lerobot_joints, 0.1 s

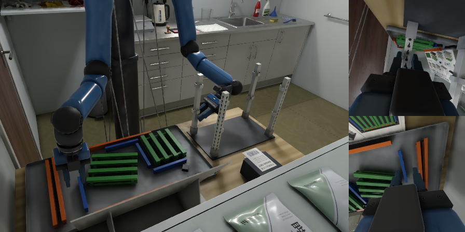R joints 46 19 78 -3 -94 -27, 412 -576 120, 0 -9 -100, -32 -94 8, 32. L joints -1 11 67 57 -98 71, 427 23 103, -27 -83 -50, 95 -30 0, 29. Torso joints 845. Base. Camera 977 -754 730, -56 62 -56, 72 69 5
{"right_j1.pos": 45.8, "right_j2.pos": 19.4, "right_j3.pos": 77.9, "right_j4.pos": -3.4, "right_j5.pos": -93.5, "right_j6.pos": -27.4, "right_grip.pos": 34, "left_j1.pos": -1.2, "left_j2.pos": 10.8, "left_j3.pos": 66.7, "left_j4.pos": 57.0, "left_j5.pos": -97.7, "left_j6.pos": 71.0, "left_grip.pos": 31, "t1.pos": 845.0, "forward.pos": 0.0, "left.pos": 0.0, "turn_left.pos": 0.0}

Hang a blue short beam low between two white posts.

{"right_j1.pos": 46.6, "right_j2.pos": 19.3, "right_j3.pos": 73.9, "right_j4.pos": -3.3, "right_j5.pos": -94.9, "right_j6.pos": -27.6, "right_grip.pos": 21, "left_j1.pos": 2.6, "left_j2.pos": 11.8, "left_j3.pos": 66.8, "left_j4.pos": 55.8, "left_j5.pos": -101.5, "left_j6.pos": 69.6, "left_grip.pos": 31, "t1.pos": 845.0, "forward.pos": 0.1, "left.pos": 0.0, "turn_left.pos": 0.0}
